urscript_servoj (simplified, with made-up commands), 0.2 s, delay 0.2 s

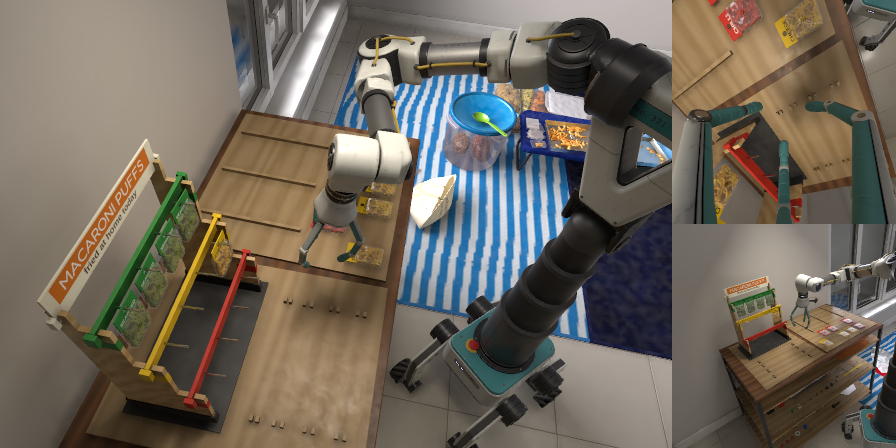R joints 58 57 -65 121 64 -99 -17, 528 -291 191, 12 -11 -99, 27 96 -8, 75, tips 0 -44 200, 38 22 200, -38 22 200. Torso joints 442. Base. Camera 844 189 1020, -37 -50 -79, -83 55 4
servoj([1.0111, 0.9914, -1.1286, 2.1119, 1.1207, -1.7219, -0.2930])
rq_move(146)
set_thumb([0.000, -0.044, 0.200])
set_index([0.038, 0.022, 0.200])
set_middle([-0.038, 0.022, 0.200])
set_torso([0.442])
set_base([0.000, 0.000, 0.0000])

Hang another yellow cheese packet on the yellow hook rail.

servoj([0.9395, 1.1058, -1.0228, 2.0107, 1.5230, -1.6409, -0.4643])
rq_move(145)
set_base([0.000, 0.000, 0.0001])
